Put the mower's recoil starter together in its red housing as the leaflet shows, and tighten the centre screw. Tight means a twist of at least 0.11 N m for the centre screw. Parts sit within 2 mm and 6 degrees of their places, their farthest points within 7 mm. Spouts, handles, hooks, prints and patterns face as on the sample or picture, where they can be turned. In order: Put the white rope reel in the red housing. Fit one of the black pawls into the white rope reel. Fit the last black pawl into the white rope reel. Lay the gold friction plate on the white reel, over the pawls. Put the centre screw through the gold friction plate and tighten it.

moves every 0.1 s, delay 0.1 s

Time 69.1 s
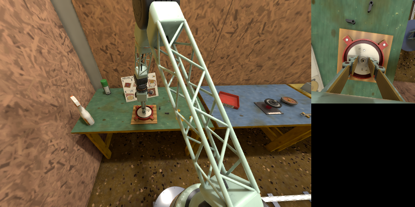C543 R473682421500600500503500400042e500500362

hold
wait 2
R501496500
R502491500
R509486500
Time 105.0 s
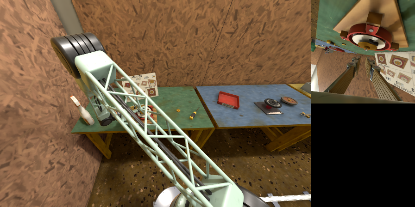C543 R472669419572538558432519571021e445525341

R502500502470502506500
R501501502470499509500
R502500502471497511500
R501500501472494514500
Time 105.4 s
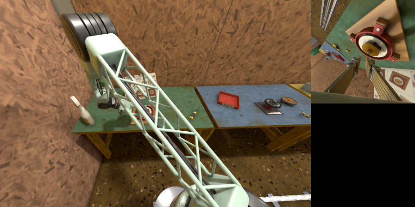C543 R472669419569563535431542559021e459513346

R501500501474492515500
R502500501476491516500
R501501501478489517500
R502500502481488518500
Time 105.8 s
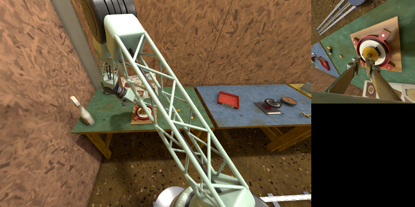C543 R472669420552584516417545533021e475503350

R502500501484486519500
R502500502487485519500
R502500501489485519500
R501500502492484519500
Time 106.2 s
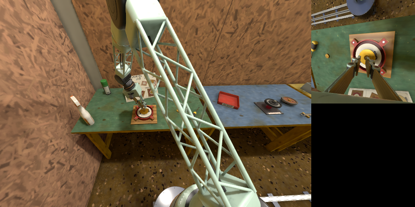C543 R473669420527596505404527506021e490495353

R502501502494484517500
R502503501497486515500
R501505501499488512500
R502509500499492508500
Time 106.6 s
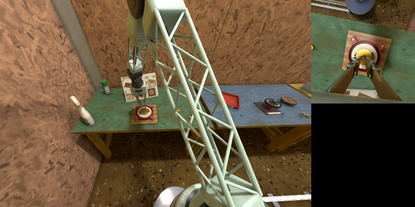C543 R473669421505600502402506483021e501491354

R501512500499495504500
R501514500498498502500
R500513499
R500509499499500500500
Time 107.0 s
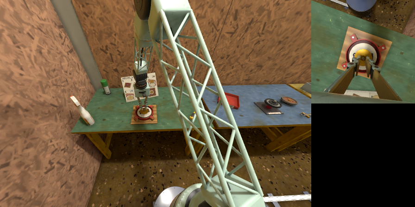C543 R473674421500600501403500477021e502494358

R500506499
hold
hold
hold
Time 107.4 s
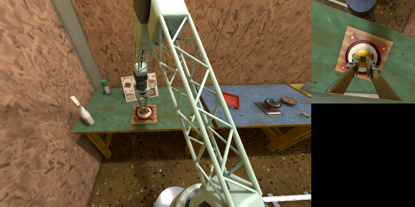C543 R473676421500600500403500477021e502495359

R500500500500500500479
hold
hold
hold
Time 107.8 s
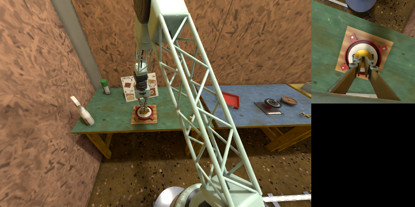C543 R473676421500600500403500477010e502496359

hold
hold
R500501500
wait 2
R500501500500515500500
R500501500500531500500
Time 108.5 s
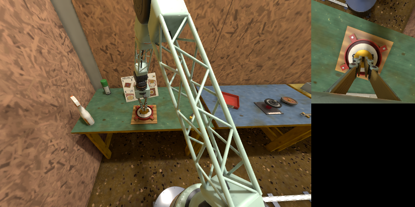C543 R473676421500600500401500484010e502496359

R500501500500540500500
R500501500500541500500
R500501500500542500500
R500501500500542500500
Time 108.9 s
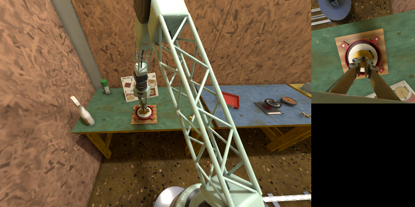C543 R473676421500600500410500543010e502496359

R500501500500542500500
R500501500500542500500
R500501500500542500500
R500500500500542500500
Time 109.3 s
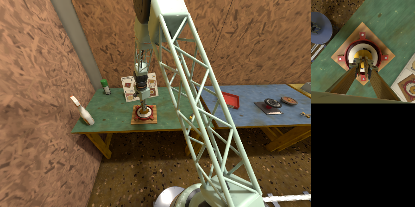C543 R473676421500600500451500587010e502496359

R500500500500542500500
R500500500500542500500
R500500500500542500500
R500500500500542500500
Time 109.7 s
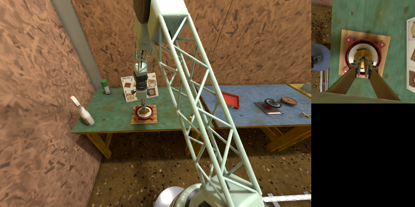C543 R473676421500600500511500599010e502496359

R500500500500542500500
R500500500500542500500
R500500500500542500500
R500500500500543500500
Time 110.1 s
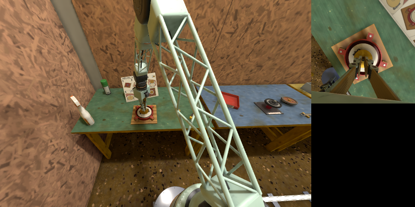C543 R473676421500600500567500574010e501496359

R500500500500542500500
R500500500500542500500
R500500500500542500500
R500500500500542500500
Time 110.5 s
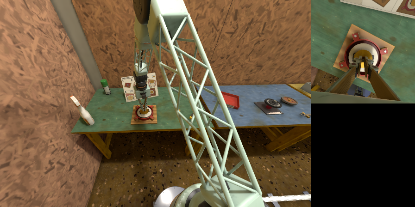C543 R473676421500600500598500521010e501496359

R500500500500542500500
R500500500500542500500
R500500500500542500500
R501500500500542500500
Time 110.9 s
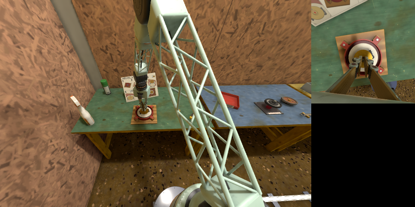C543 R473676421500600500592500461010e501496359

R501500500500542500500
R500500500500542500500
R500500500500542500500
R500500500500542500500
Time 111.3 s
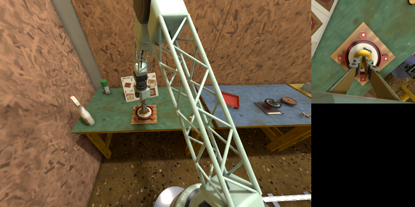C543 R473677421500600500552500414010e502496359

R501500500500542500500
R501500500500542500500
R501500500500542500500
R500500500500542500500
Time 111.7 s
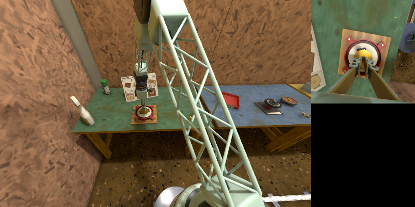C543 R473677421500600500492500400010e502496359

R500500500500542500500
R500500500500542500500
R501500500500542500500
R501500500500537499510
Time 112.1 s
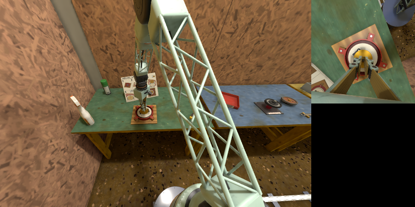C543 R473677421500600500436500423010e502496359

R500500500500526500508
R500500500500514500500
hold
R500500500
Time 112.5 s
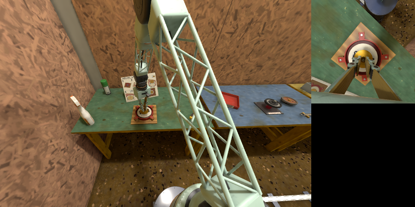C543 R473677421500600500418500442018e502496359

hold
hold
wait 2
R500500500500485500500
R500501500500469500500
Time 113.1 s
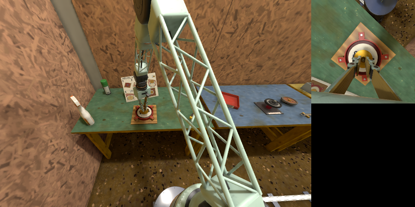C543 R474677421500600500423500436018e502496359

R500501500500460500500
R500500500500459500500
R500500500500458500500
R500500500500458500500
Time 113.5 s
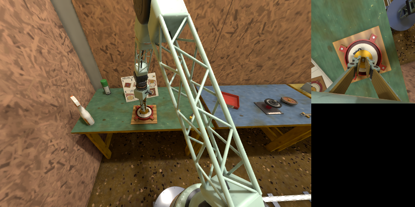C543 R474677421500600500473500404018e502496359

R500500500500458500500
R500500500500458500500
R500500500500458500500
R500500500500458500500
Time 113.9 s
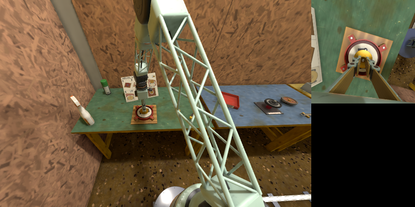C543 R474677421500600500534500406018e502496359

R500500500500458500500
R500500500500458500500
R500500500500458500500
R500500500500458500500
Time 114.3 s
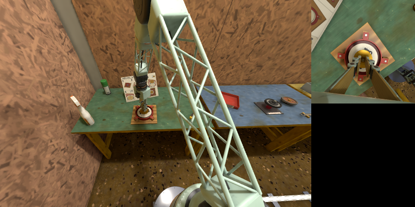C543 R474677421500600500582500443018e502496359

R500500500500458500500
R500500500500458500500
R500500500500458500500
R500500500500458500500
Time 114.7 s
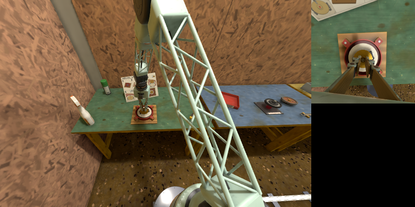C543 R474677421500600500600500502018e502496359

R500500500500458500500
R500500500500458500500
R500500500500458500500
R500500500500458500500
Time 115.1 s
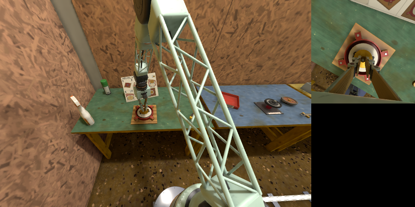C543 R474677421500600500580500560018e502496359

R500500500500458500500
R500500500500458500500
R500500500500458500500
R500500500500459500500
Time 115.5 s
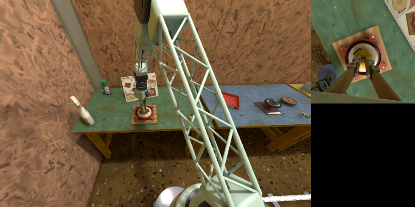C543 R474677421500600500531500595018e502496359

R500500500500458500500
R500500500500458500500
R500500500500458500500
R500500500500458500500
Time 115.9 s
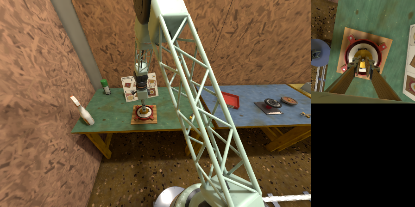C543 R474677421500600500470500595018e502496359

R500500500500458500500
R500500500500458500500
R500500500500458500500
R500500500500458500500
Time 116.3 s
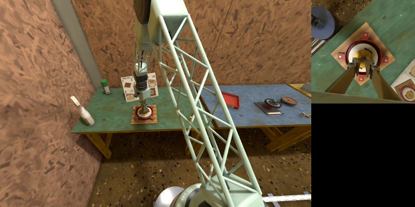C543 R474677421500600500420500560018e502496359

R500500500500458500500
R500500500500458500500
R500500500500458500500
R500500500500463500482
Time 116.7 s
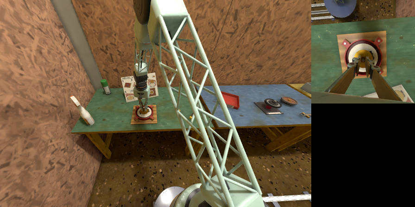C543 R474677421500600500400500502018e501496359

R500500500500475500500
R500500500500487500500
R500500500500495500500
hold
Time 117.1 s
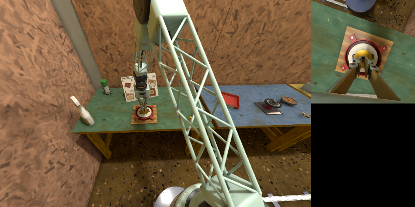C543 R473677421500600500403500477010e501496359

hold
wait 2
R500500500500515500500
R500500500500531500500
R500500500500539500500
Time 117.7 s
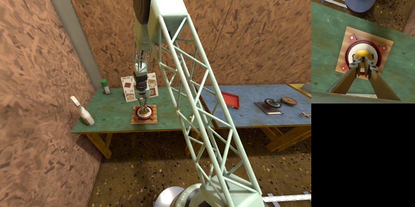C543 R473677421500600500400500491010e501496359

R501500500500541500500
R500500500500542500500
R500500500500542500500
R500500500500542500500
